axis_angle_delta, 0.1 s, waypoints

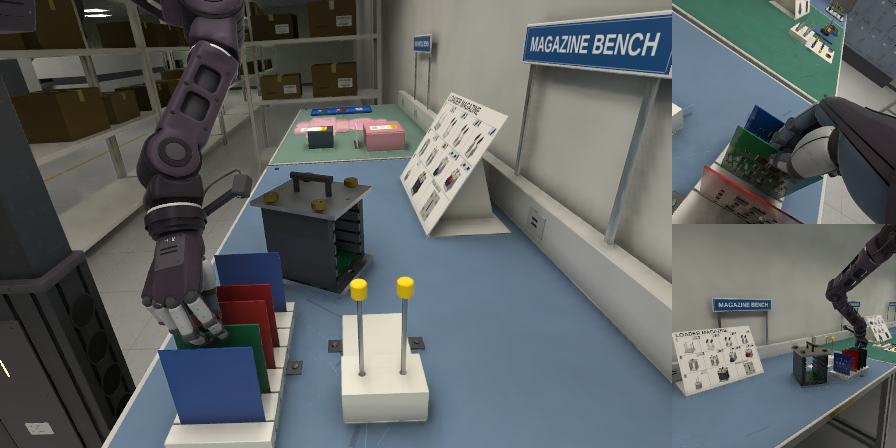R -309 -451 128, 0 -21 -98, -100 -1 0, 0, tips 13 36 104, 22 44 105, 5 44 104, -8 34 53, -18 33 48. Base. Camera -647 -610 415, 90 3 -43, 1 -100 -6

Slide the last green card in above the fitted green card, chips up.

position: 0.0 0.0 1.5; rotation: -0.28 -0.39 -0.88 0.6; gripper: 0.1; thumb: 0.6 3.7 -2.5; index: -0.7 -1.9 -1.0; middle: -0.1 -1.7 -1.1; ring: 0.0 0.0 -0.2; little: 0.1 0.1 -0.2
base: 0.0 0.0 0.1
